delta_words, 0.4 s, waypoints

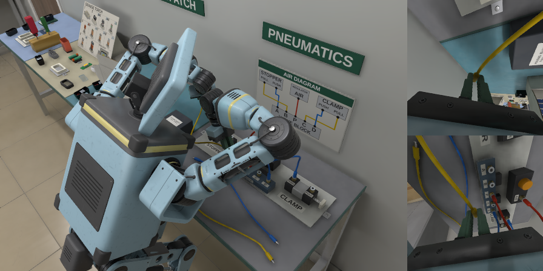R 38 875 836, 25 93 -26, 73 -1 68, 11. L -72 885 1192, -13 80 59, -98 0 -21, 11. Base. Camera 1035, -5 69 73, 100 7 0

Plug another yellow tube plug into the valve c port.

R near 2 tipaway 0 close 11 L up 1 near 2 tipaway 0 close 11 B428445499
